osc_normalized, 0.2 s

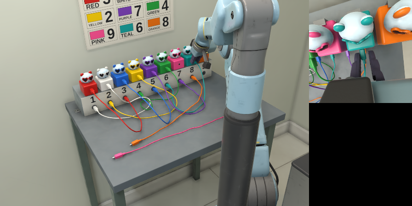R 671 -244 118, 51 -1 -86, 0 -100 1, 18. Base. Camera -337 468 666, 76 -39 -52, -48 -88 -5

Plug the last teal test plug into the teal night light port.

[-0.022, 0.004, 0.033, 0.004, 0.005, -0.005, 0.28, 0.000, 0.000, 0.000]
